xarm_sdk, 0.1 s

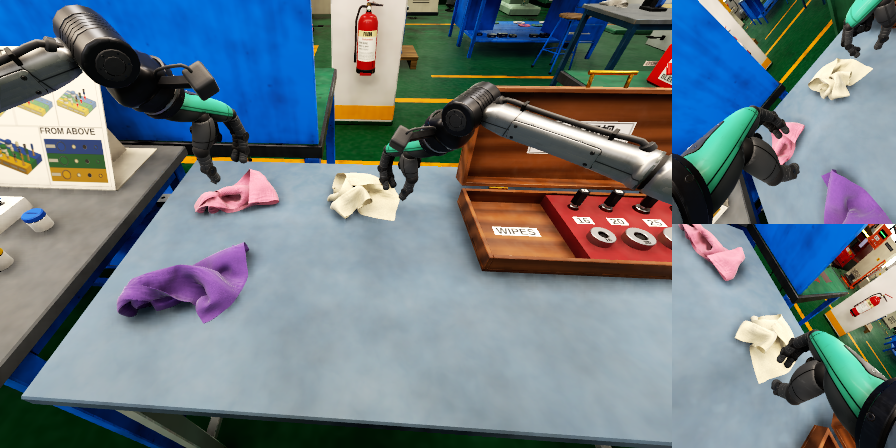R 634 -78 79, -1 0 -100, 84 54 -1, 27, tips 15 26 124, 24 69 125, 6 68 125, -10 40 66, -21 39 59. L 559 220 173, 0 0 -100, -96 29 0, 50, tips 15 -14 124, 24 -79 125, 6 -79 126, -10 -40 66, -22 -39 59. Base. Head 4 36. Camera 149 6 444, 72 6 -70, 7 -100 -1
right.set_servo_cartesian([634.5, -78.3, 78.7, -179.3, -0.2, 123.0])
right.set_gripper_position(243)
right.move_thumb(15.2, 26.1, 123.9)
right.move_index(23.7, 68.7, 125.3)
right.move_middle(6.2, 68.3, 125.0)
right.move_ring(-9.7, 40.1, 65.9)
right.move_little(-21.3, 39.2, 59.5)
left.set_servo_cartesian([558.5, 220.3, 173.2, -180.0, 0.1, -107.1])
left.set_gripper_position(441)
left.move_thumb(14.9, -14.4, 124.1)
left.move_index(23.6, -79.2, 125.4)
left.move_middle(6.4, -79.2, 125.6)
left.move_ring(-9.8, -40.4, 66.2)
left.move_little(-21.5, -39.3, 59.0)
base.move(0.0, 0.0, 0.0)
head.move(4.0, 36.0)

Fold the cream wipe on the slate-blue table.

right.set_servo_cartesian([641.1, -70.9, 61.1, -179.6, -0.2, 122.7])
right.set_gripper_position(257)
right.move_thumb(14.7, 24.7, 124.3)
right.move_index(23.6, 68.9, 125.6)
right.move_middle(6.1, 69.2, 125.3)
right.move_ring(-9.8, 40.4, 66.3)
right.move_little(-20.8, 39.5, 59.3)
left.set_servo_cartesian([558.3, 220.1, 173.4, -180.0, 0.1, -107.1])
left.set_gripper_position(443)
left.move_thumb(15.0, -14.2, 124.1)
left.move_index(23.6, -79.3, 125.4)
left.move_middle(6.4, -79.3, 125.5)
left.move_ring(-9.8, -40.4, 65.9)
left.move_little(-21.5, -39.4, 58.8)
base.move(0.0, 0.1, 0.0)
